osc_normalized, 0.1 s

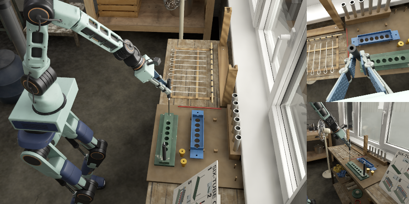R 542 111 1031, 60 7 -80, 11 -99 0, 15. Base. Camera 637 -850 2017, -11 66 -74, 99 12 -4

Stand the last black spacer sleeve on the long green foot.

[0.000, 0.002, -0.017, 0.000, 0.000, 0.000, 0.88, 0.000, 0.000, 0.000]
